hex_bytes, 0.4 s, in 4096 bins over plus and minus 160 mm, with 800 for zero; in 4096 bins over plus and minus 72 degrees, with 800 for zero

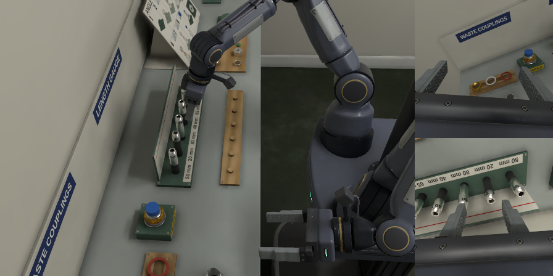R -90 843 876, -25 97 -2, -22 -7 -97, 54. L 84 726 395, -97 21 15, 22 43 88, 110. Base. Camera 1047, -4 74 67, 100 5 0

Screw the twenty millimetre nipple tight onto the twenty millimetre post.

A5E70055C77965B7F7796800800800800800800000800800800
